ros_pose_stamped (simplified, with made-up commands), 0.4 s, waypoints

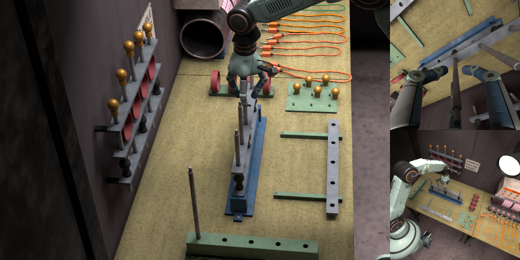R 513 -151 251, 2 1 -100, 87 49 2, 33, tips 0 -24 146, 21 12 147, -21 12 147. Base. Camera 322 1302 1319, 18 -76 -63, -98 -17 -8
pose: {position: {x: 0.5134, y: -0.1512, z: 0.2514}, orientation: {x: 0.505, y: 0.863, z: 0.008, w: 0.008}}
gripper: {position: 0.0325}
thumb: {thumb_x: 0.0000, thumb_y: -0.0242, thumb_z: 0.1463}
index: {index_x: 0.0210, index_y: 0.0122, index_z: 0.1466}
middle: {middle_x: -0.0211, middle_y: 0.0121, middle_z: 0.1465}
base: {forward: 0.0000, left: 0.0000, turn_left: 0.000}

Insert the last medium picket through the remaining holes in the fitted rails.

pose: {position: {x: 0.5140, y: -0.1466, z: 0.3454}, orientation: {x: 0.505, y: 0.863, z: 0.008, w: 0.009}}
gripper: {position: 0.0371}
thumb: {thumb_x: 0.0000, thumb_y: -0.0268, thumb_z: 0.1462}
index: {index_x: 0.0224, index_y: 0.0132, index_z: 0.1466}
middle: {middle_x: -0.0230, middle_y: 0.0131, middle_z: 0.1465}
base: {forward: -0.0001, left: -0.0001, turn_left: 0.000}
